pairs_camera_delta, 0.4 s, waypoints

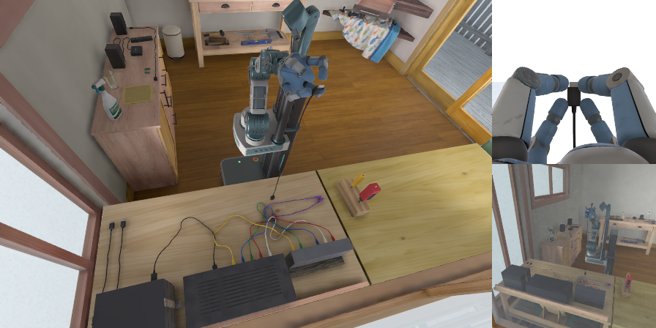R 172 -204 562, 25 56 -79, -67 69 27, 29, tips 0 -23 156, 20 0 155, 0 25 157, -25 0 157. Base. Camera 1083, 7 -57 -82

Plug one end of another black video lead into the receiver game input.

position x=+0 y=+0 z=+1 grip=-15 thumb thumb_x=+0 thumb_y=+0 thumb_z=+0 index index_x=+0 index_y=+0 index_z=+0 middle middle_x=+0 middle_y=-4 middle_z=-1 ring ring_x=+4 ring_y=+0 ring_z=-1 | base forward=+10 left=+0 turn_left=+0.1
